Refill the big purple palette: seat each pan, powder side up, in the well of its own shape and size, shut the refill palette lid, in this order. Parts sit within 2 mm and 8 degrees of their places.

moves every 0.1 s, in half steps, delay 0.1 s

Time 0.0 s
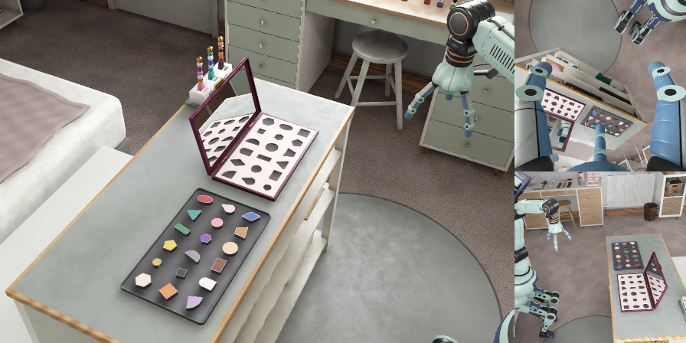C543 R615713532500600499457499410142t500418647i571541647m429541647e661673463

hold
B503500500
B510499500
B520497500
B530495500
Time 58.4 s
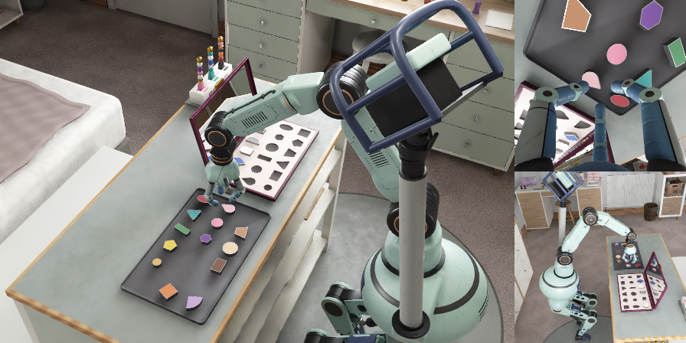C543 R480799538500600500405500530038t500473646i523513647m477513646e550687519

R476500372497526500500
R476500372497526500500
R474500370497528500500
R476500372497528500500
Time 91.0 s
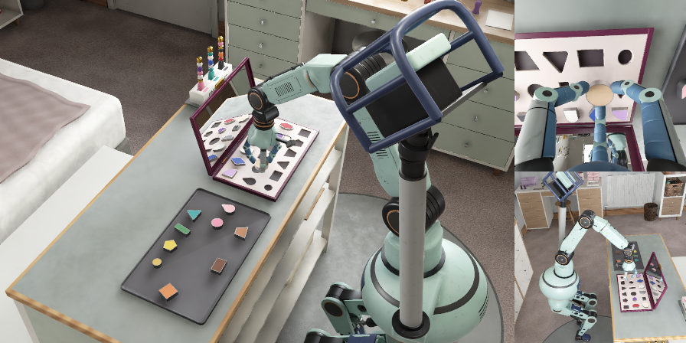C543 R509800583500600499415499447036t500473646i522513646m477513646e560686533

R529506605
R526506588501504499500
R518506562
R511506538
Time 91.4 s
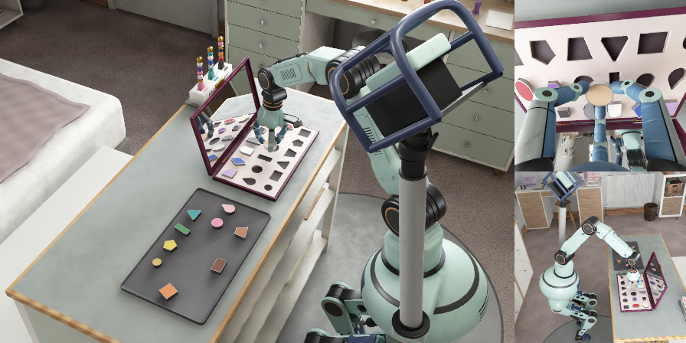C543 R516801606500600499413499450036t500473646i522513646m477513646e559693545

R505502515
R502500504503502500500
hold
R499500499
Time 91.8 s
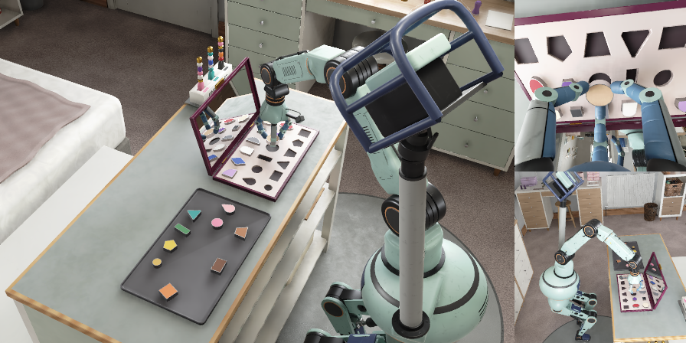C543 R518802611500600500413500451036t500473646i522513646m477513646e559694548

hold
hold
R500508500
R501516499
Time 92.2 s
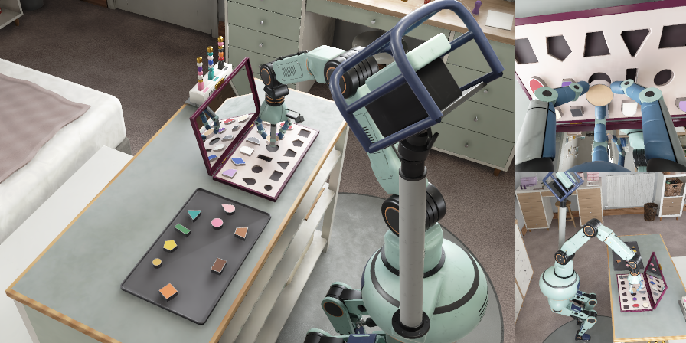C543 R517802611500600500412500452036t500473646i522513646m477513646e559694548

R501520499
R500520500
R500518500
R500516500
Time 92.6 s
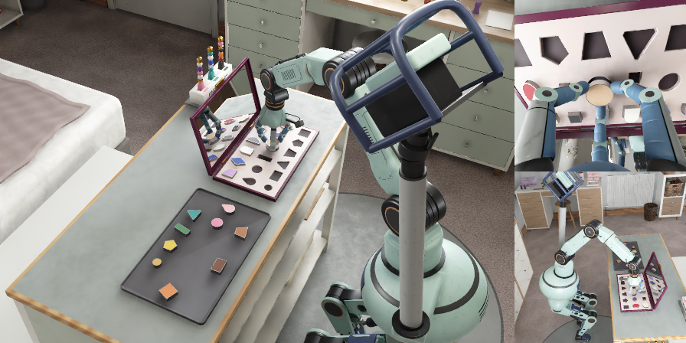C543 R518806611500600500412500452036t500473646i522513646m477513646e558696549

R500512500
R500508500
hold
hold
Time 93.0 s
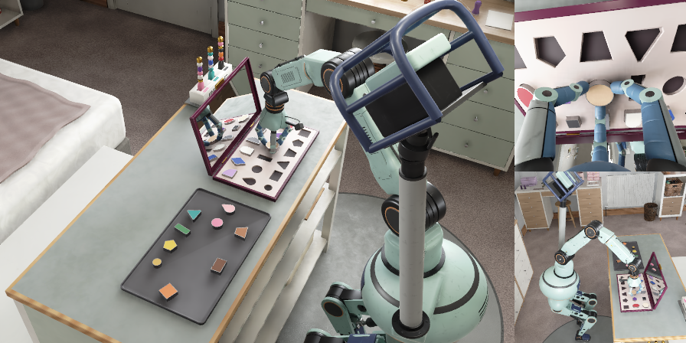C543 R518809611500600500412500452036t500473646i522513645m477513646e558697550

Rt500506498i492495497m508495497
Rt500502499i497498499m503498499
Rt500499500i501501500m499501500
Rt500498500i502501500m498502500
Ri502501500
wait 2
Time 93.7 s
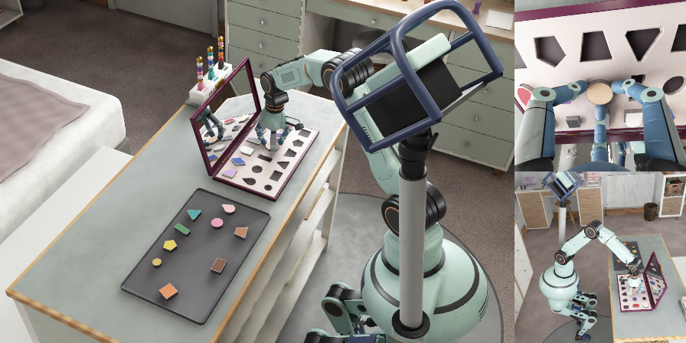C543 R518809611500600500412500452041t500470646i524513645m475515646e558697550

R500486500
R497470497t500503501i498499502m503498501
R491466486500496500500i498499501
R481472471500490500500t500504500i497498500m503498500
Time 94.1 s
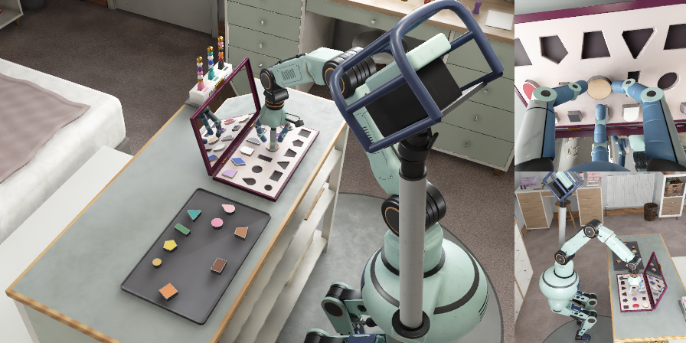C543 R517804610500600500413500451039t500472646i524513647m476514647e558695549

R462476444499482499500t500502499
R446482421499476499500t500505498i493496497m507496497
R435490405500474500500t500501500i498499500m502499500
R433496400499472501500t500504499i495498498m505497498
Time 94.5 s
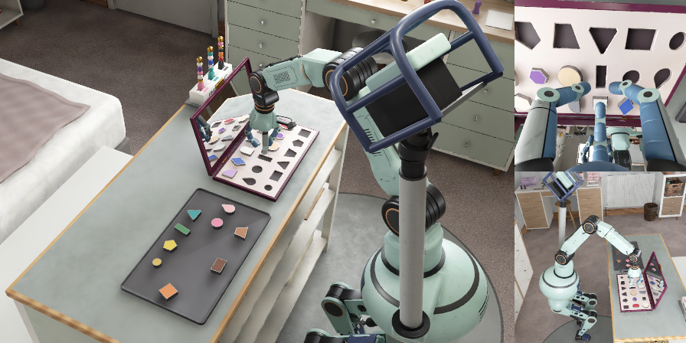C543 R508800596500600500421500439029t500476645i519511645m481511645e557691542

R433498400499470501500t500507498i492496497m508495497
R431498401499470501500t500500501i500500501m501500500
R431500398500470500500t500497502i505503503m495503503
R431500398500472500500
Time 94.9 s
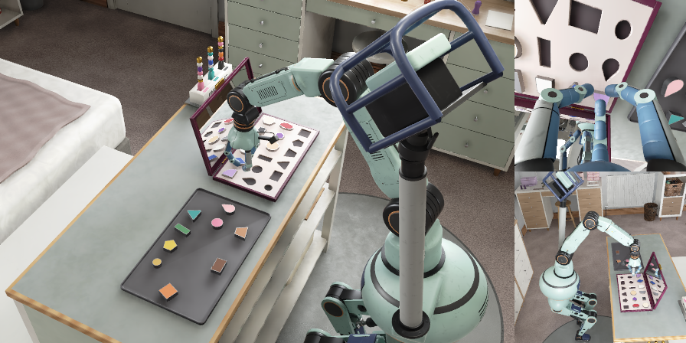C543 R493799574500600500437500423021t500479645i516509645m485509644e554689532

R430500400497472500500m496502501
R431500401497470500500
R433500400499470501500
R433500400499472501500
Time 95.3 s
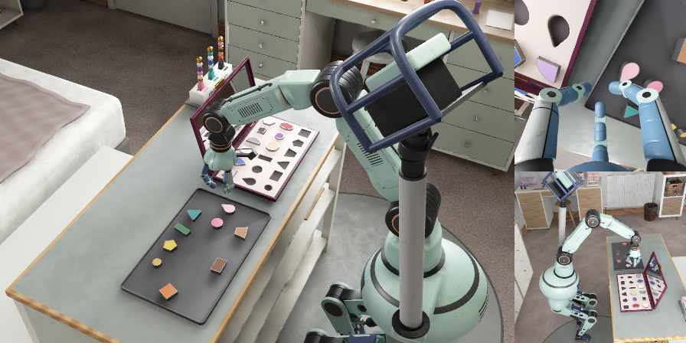C543 R477799552500600500456500410031t500477647i520512647m480512646e548691525

R431502401499472501500
R434506404499470501500
R438508411499472501500
R449510423500478500500
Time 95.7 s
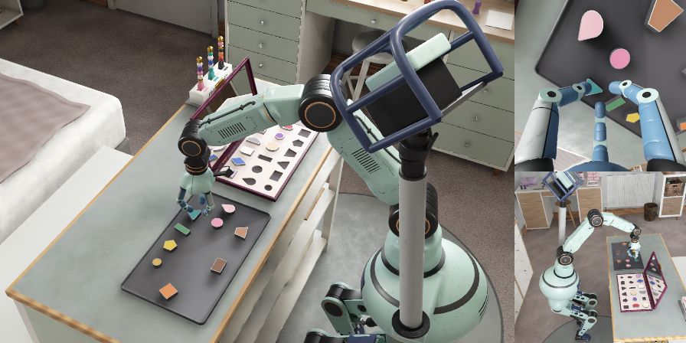C543 R463800530500600500477500403031t500477647i520512647m480512646e540695518

R463510446500486500500
R478508468499492501500
R490504488499496501500
hold
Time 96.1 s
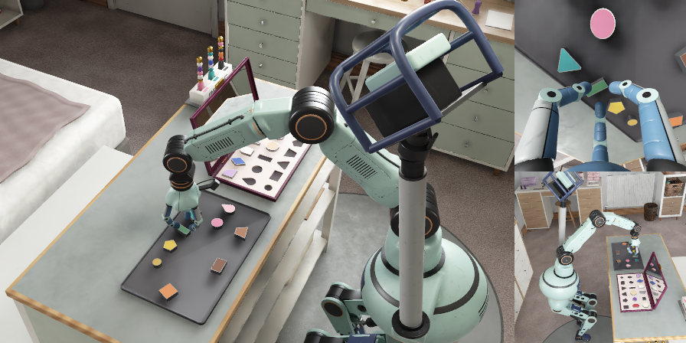C543 R455802519500600500486500401031t500477647i520512647m480512646e534700513

hold
R500512500500498500500
R499524499
R497530500
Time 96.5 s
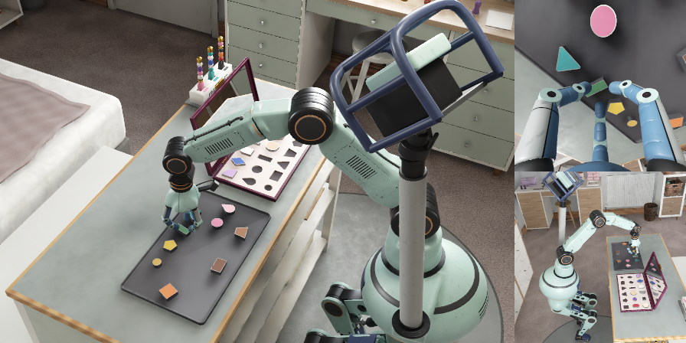C543 R455804519500600500488500401031t500477647i520512647m480512646e533701513

R499530501
R500524500
R500518500
R500510500
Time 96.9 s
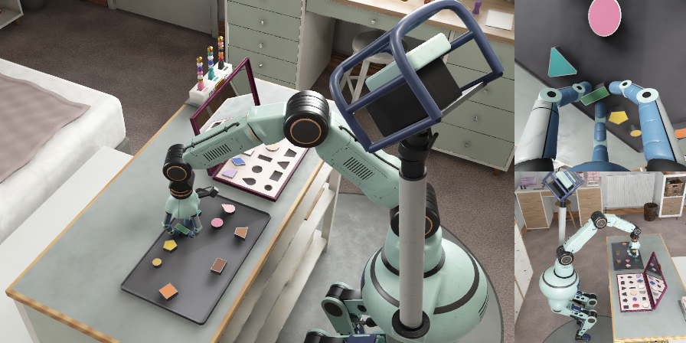C543 R455809519500600500488500401031t500477647i520512647m480512646e531703513

hold
hold
Rt500506500i494497500m504497500
Rt500503500i498499499m501499500
Rt500505498i493496497m506497498
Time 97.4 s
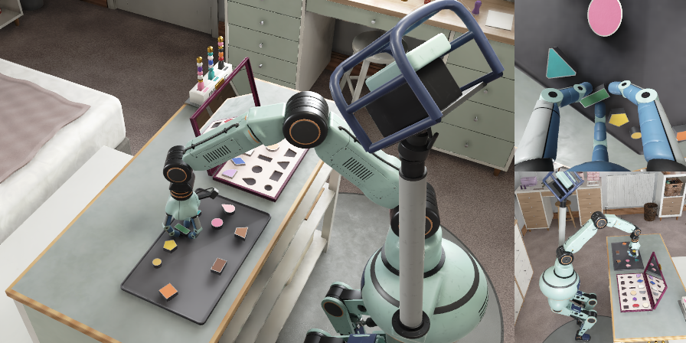C543 R455810519500600500487500401026t500480647i518511647m481511646e531704513

Rt500505500i495497500m504498500
Ri497498501
Rt500499500i501500500m499500500
Rt500502498i496498497m504497497
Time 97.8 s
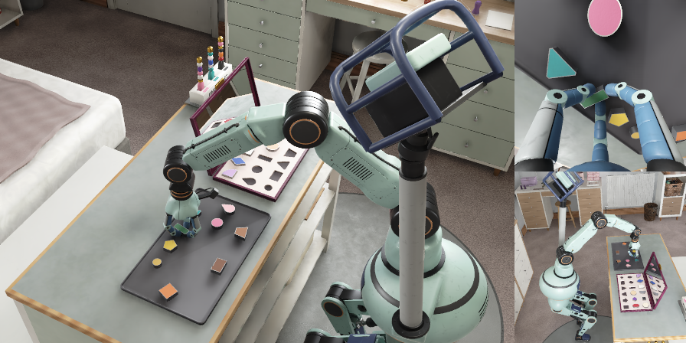C543 R455810519500600500487500401019t500483647i515509647m484510647e531704513

Rt500506496i492495495m508495495
Rt500507496i492495495m509495495
Rt500507497i492496496m509495496
Rm509494496
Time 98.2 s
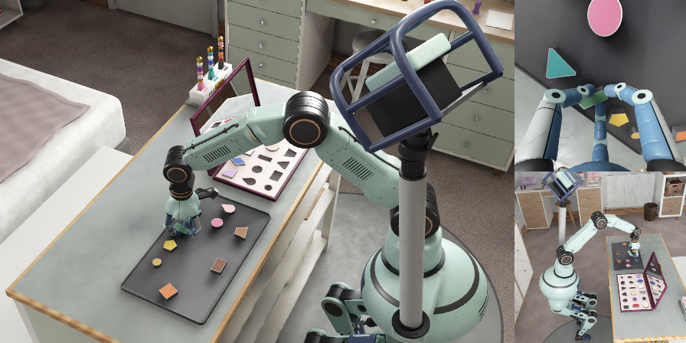C543 R455810519500600500487500401016t500483645i513507645m485509645e531704513

Rt500507497
Ri493496497
R500498500m508493496
R500482500
R501466501
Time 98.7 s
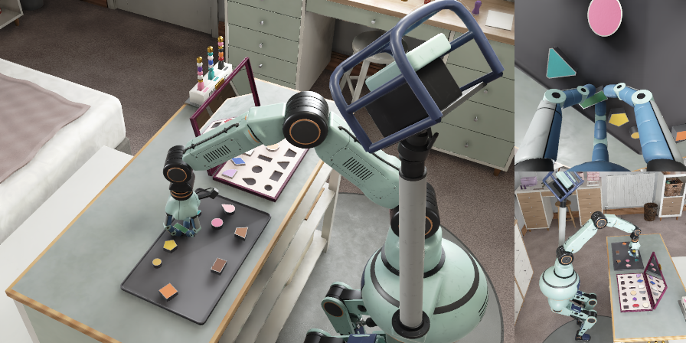C543 R455810519500600500487500401016t500483645i512507645m485509645e531704513

R510466512500498500500
R522470529
R542476554500496500500
R558482578500494500500
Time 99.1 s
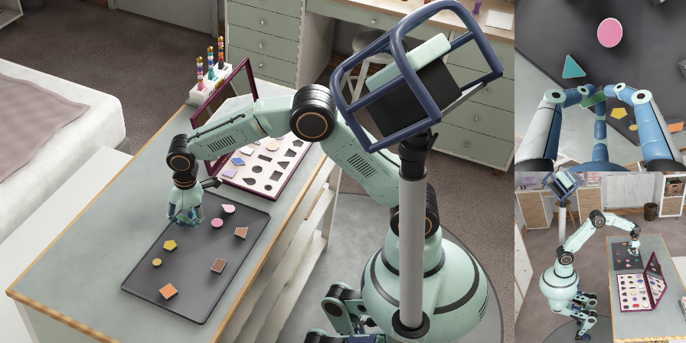C543 R458803524500600500489500401016t500483645i512507645m485509645e534699514

R570490592500492500500
R574494596500492500500
R576498597501492499500
R574500596501492499500t500508497i492496496m509492495
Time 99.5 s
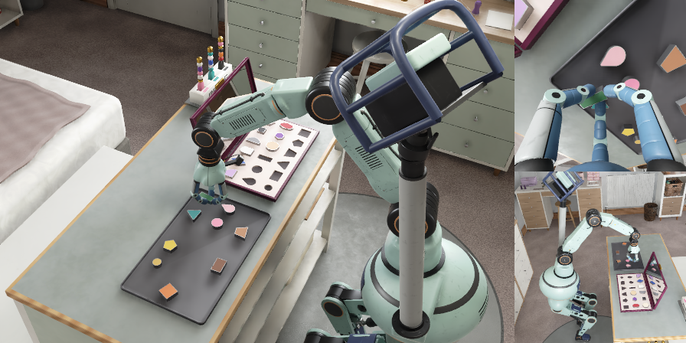C543 R474800544499600500495499400016t500483645i512507645m485509645e544692521

R573500594500492497500
R573500597501492499500i493496496
R575500599501492499500
R574500596501492499500
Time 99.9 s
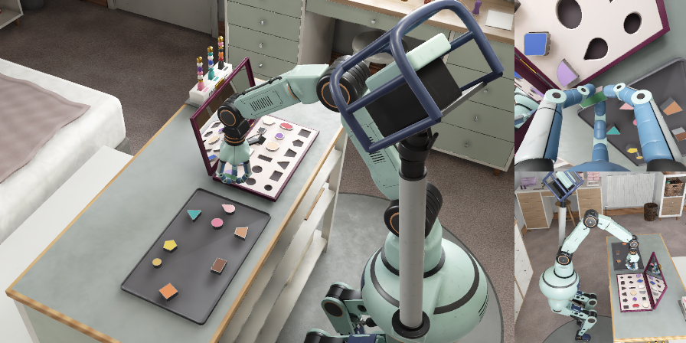C543 R490800566500600499501499400016t500483646i512507645m485508645e552689528

R574502596501492499500
R574504596501492499500
R566506588501492499500
R554506574501494499500
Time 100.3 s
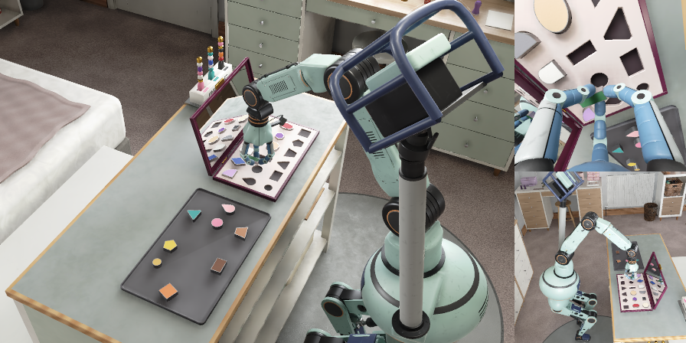C543 R507801587500600499507499400016t500483646i512507645m485508645e557688535

R538506550
R523506531501498499500
R512502514
hold
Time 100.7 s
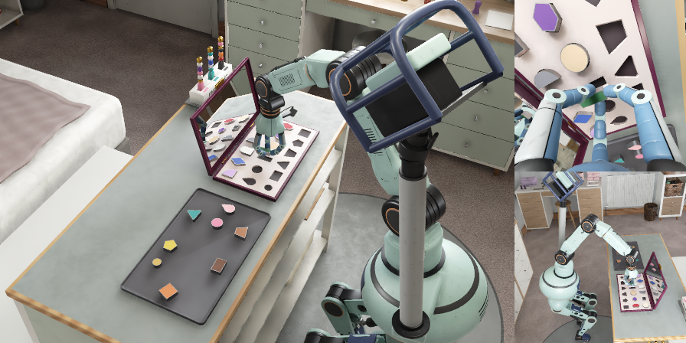C543 R514802597500600499510499400016t500483646i512507645m485508645e559690540

hold
hold
R500508500501496501500
R501516499501490501500
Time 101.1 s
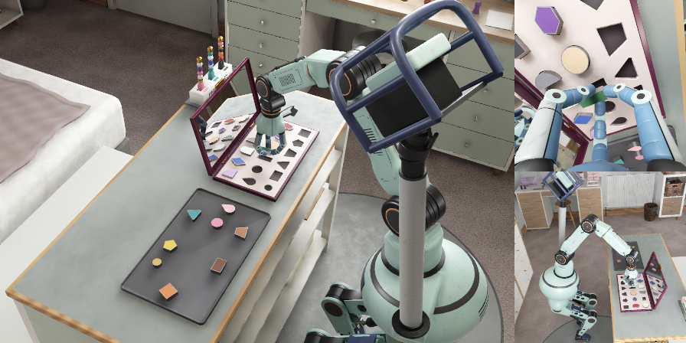C543 R514802597500600500510500401016t500483646i512507645m485508645e559690540

R501518499500492500500
R501518499500496500500t500509496i494496497m509491495
R500518500500498500500
R500516500
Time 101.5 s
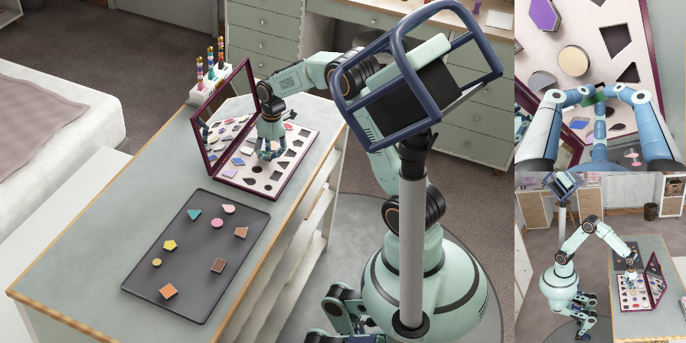C543 R515806597500600500515500401016t500483646i512507645m485508645e558691541

R500512500t500506497i499499500m506494497
R500508500
R500504500i498498499
hold
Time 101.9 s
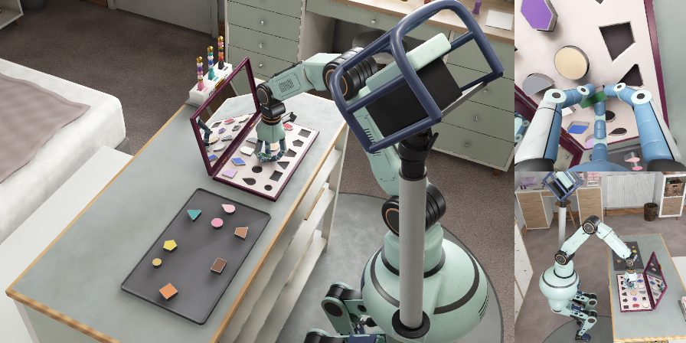C543 R515808597500600500515500401017t500483646i513508645m485508646e558692542

Rt499507497i496497498m507493496
Rt499508496i495496497m508492495
Rt499509496i494495496m509492494
R500496500
R500488500t499505498i499498499m506494497
R500480500t499506497
R500476500
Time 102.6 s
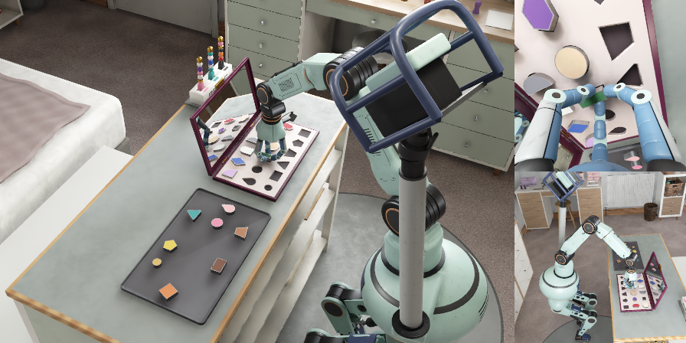C543 R515807597500600500515500401016t500483646i513507645m485508645e558691542

R500480500
R500486500
R500492500
hold
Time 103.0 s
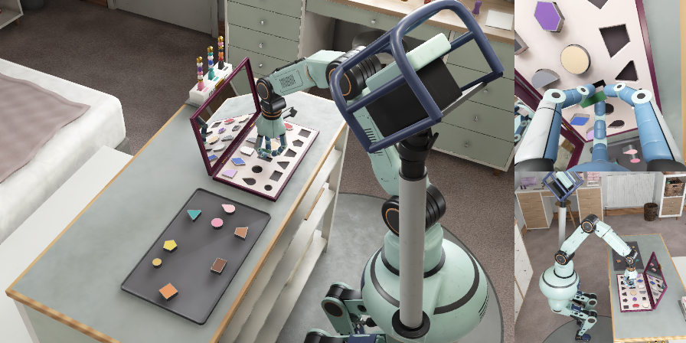C543 R515803597500600500515500401017t500483645i513507645m485508646e559690540

hold
R500506500500502500500
R500512500500504500500
R500514500
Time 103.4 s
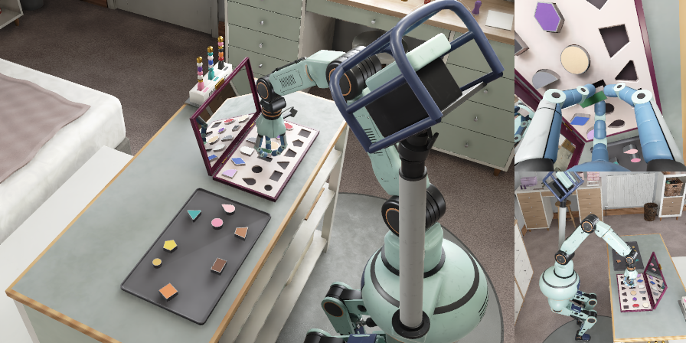C543 R515804597500600500514500401017t500483645i513507645m485508646e559690541

R500516500500502500500
R500516500
R500514500
R500512500
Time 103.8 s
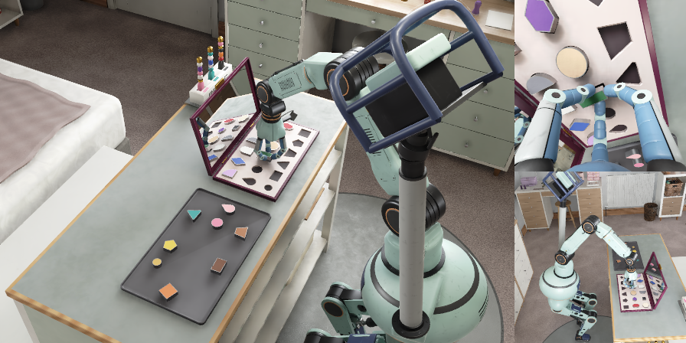C543 R515807597500600500513500401017t500483645i513507645m485508646e558691542

R500508500
hold
hold
hold
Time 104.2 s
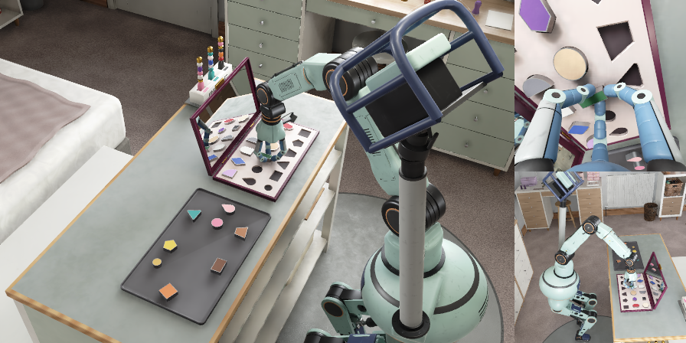C543 R515808597500600500513500401017t500483645i513507645m485508646e558692542

Rt500503499i499500500m503496498
Rt500501500i500500501m501500500
Rt500498500i502501500m498501500
Rt500498500m498501500
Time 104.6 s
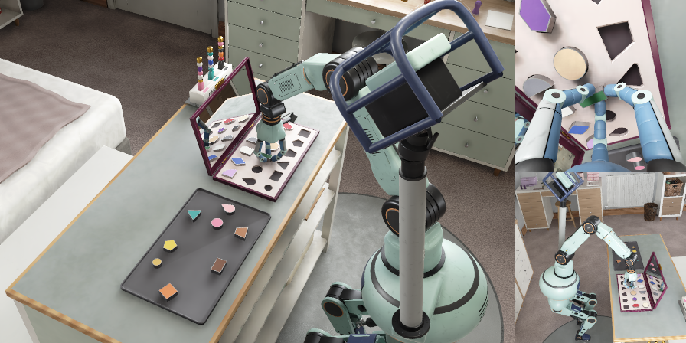C543 R515808597500600500513500401018t500482646i514508646m484509646e558692542

hold
hold
R500492500
R501478501
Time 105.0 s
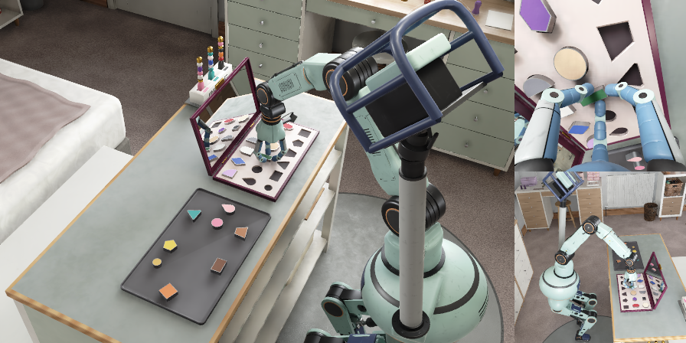C543 R515808597500600500513500401021t500481646i515508645m483510646e558692542

R498468493500502500500t500492500i508505501m494504500
R490468479500504500500i509505501m493504500
R476474455500508500500m494503501
R462480430500514500500t500497501i504502501m497502501
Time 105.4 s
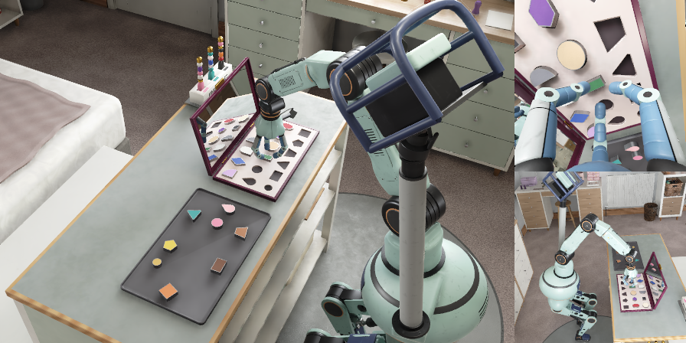C543 R513802593500600500510500401035t500474646i522512646m478513646e559689539

R451486412497518500500
R447492405497520500500i501501500
R444496399500520500500
R445500398500520500500
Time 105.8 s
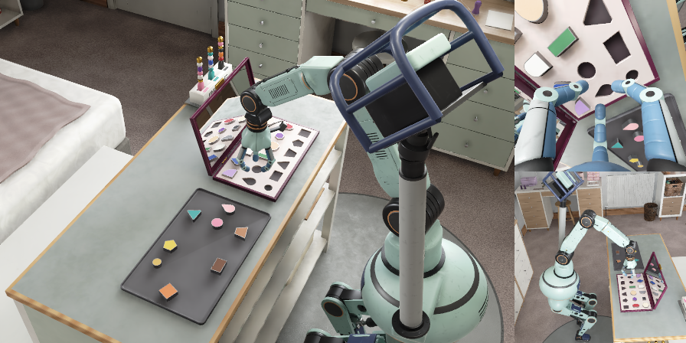C543 R502799574500600500497500400040t500472647i524514647m476514647e559686531

R444500400499522501500
R444500400499522501500
R444500400499520501500
R444504400497520500500
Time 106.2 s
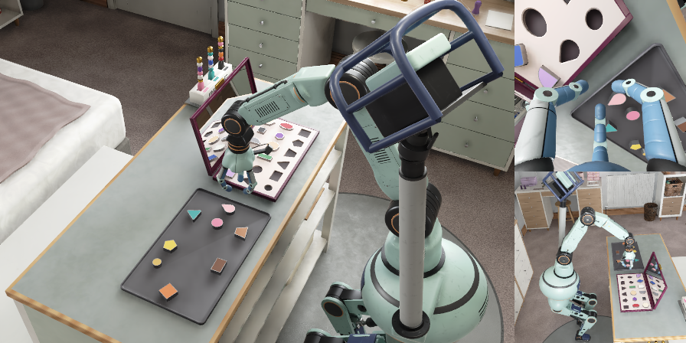C543 R490799551500600501481501402040t500472647i524514646m476514647e555685523

R448508406497520500500
R453510416499518501500
R463510434499514501500
R478510457499508501500
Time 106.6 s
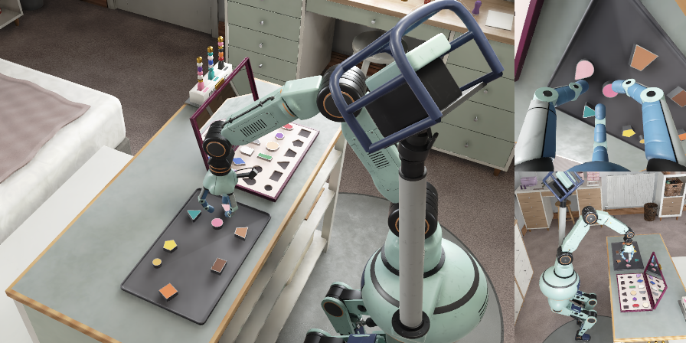C543 R479801532500600501467501406040t500472647i524514646m476514647e550687517

R488506478499504501500
hold
hold
hold
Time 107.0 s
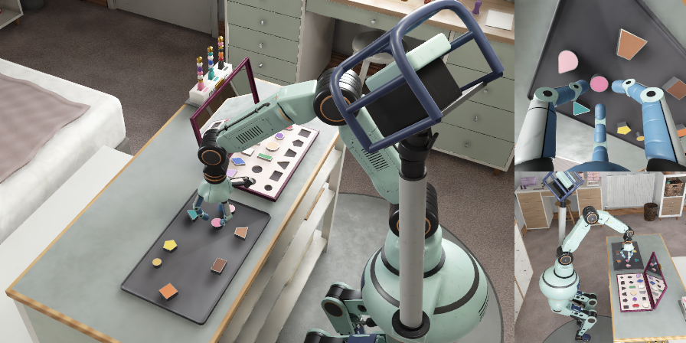C543 R477802527500600500464500407040t500472647i524514646m476514647e547688515

hold
R500512503
R500522503
R500528503
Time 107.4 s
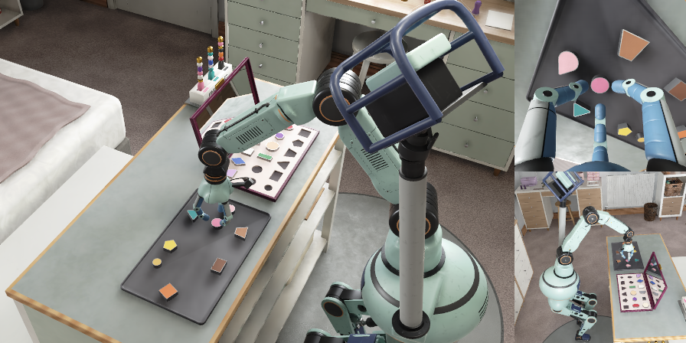C543 R477804528500600500464500407040t500472647i524514646m476514647e547689516

R500530500
R500526500
R500518500
hold
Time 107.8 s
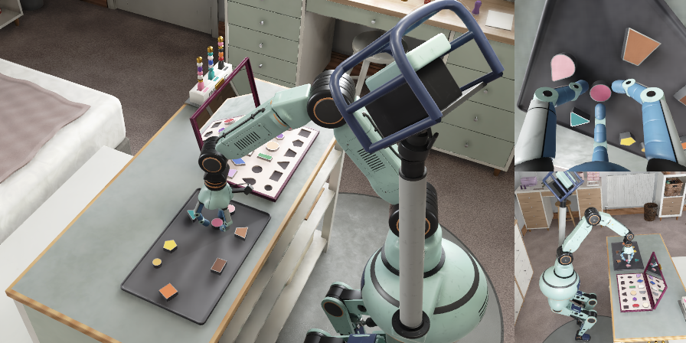C543 R477809528500600500464500407040t500472647i524514646m476514647e544691516

hold
Rt500507500i495497500m505497500
Rt500502499i499499499m502499499
Rt500506498i494496498m507496498
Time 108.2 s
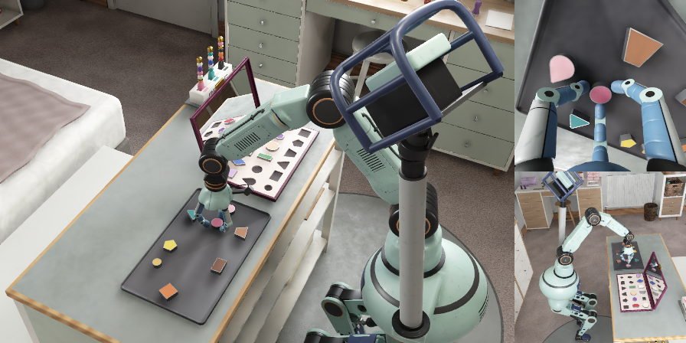C543 R477810528500600500464500407035t500475647i522513646m478513647e544691517

Rt500505500i496498500m504498500
Rt500503501i498499501
Rt500500499i499499499m502499499
Rt500504497i494496496m507496496
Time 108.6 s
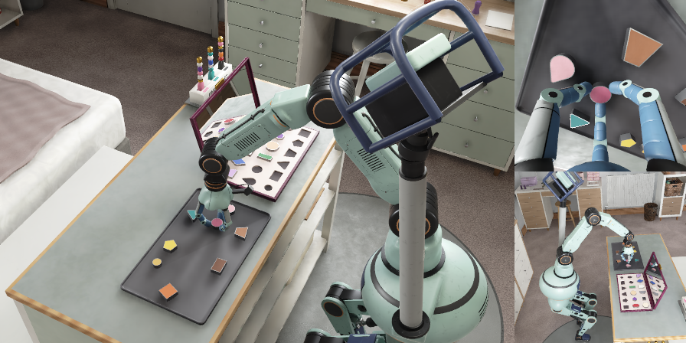C543 R477810528500600500464500407030t500477647i521512647m480512647e544691517

Rt500508496i489494495m511493494
Rm510494495
hold
hold
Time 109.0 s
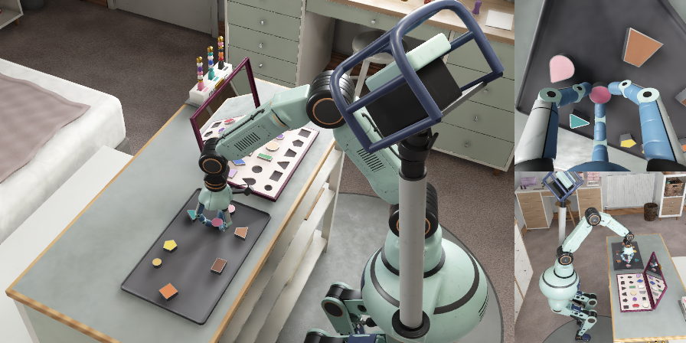C543 R477810528500600500464500407028t500478646i520511645m481511645e544691517

R500484500
R501466501
R507462513500502500500
R515470531
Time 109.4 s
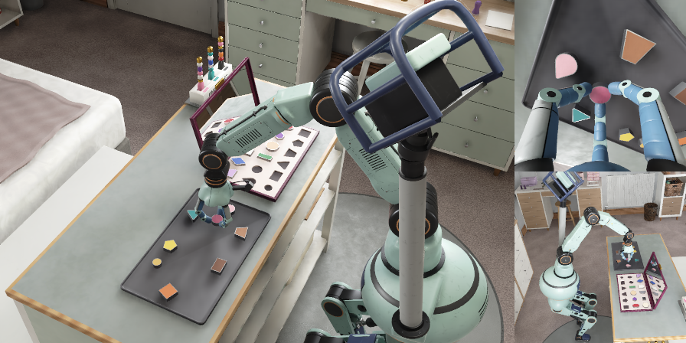C543 R477805528500600500464500407028t500478646i520511645m481511645e545690516

R527478556500502500500
R539482578500504500500
R547488592500504500500
R548494598500504500500
